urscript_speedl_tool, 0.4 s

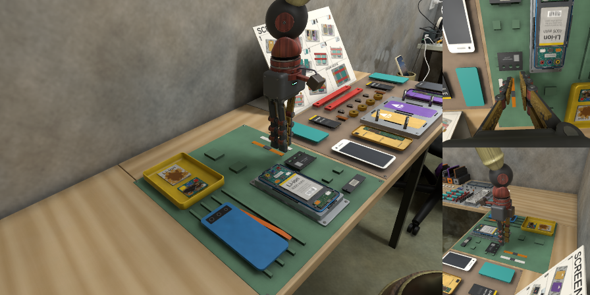R 119 381 636, 0 100 0, -75 -1 -67, 18. Camera 437, -5 52 85, 100 9 0

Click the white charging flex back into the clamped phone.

speedl(in_tool([-0.125, -0.093, 0.048, 0.00, 0.00, 0.00]), a=5)
rq_move(220)
